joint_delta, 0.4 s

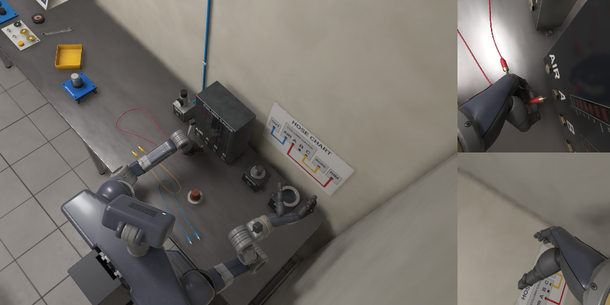R joints 10 65 -11 125 -9 -93 105, 509 -219 538, 89 41 17, 42 -91 0, 96, tips 15 -12 123, 21 106 124, 4 106 125, -13 107 122, -28 104 102. L joints 52 44 -58 87 32 -89 122, 571 294 27, 51 -54 -68, 6 -76 65, 2, tips 17 -34 106, 19 -57 108, 6 -45 63, -10 -43 56, -22 -42 50. Torso joints 526. Base. Camera -33 -298 1607, 39 27 -88, 71 -69 10

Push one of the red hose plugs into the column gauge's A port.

R500500500500500501500500 L480512507482492499522498t501489495i501511494m500500500r500500500l500500500
